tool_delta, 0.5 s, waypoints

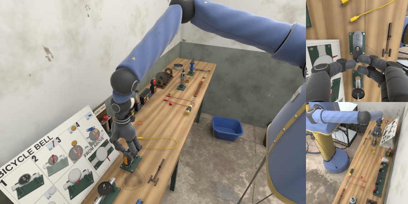R -111 625 555, 0 100 0, 88 0 -48, 3, tips 0 -13 159, 15 13 160, -15 11 160. Base. Camera 736, 1 54 84, 100 -2 0

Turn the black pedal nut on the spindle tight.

R501496499500500560497t500506496i500494497m500495498 B500500500
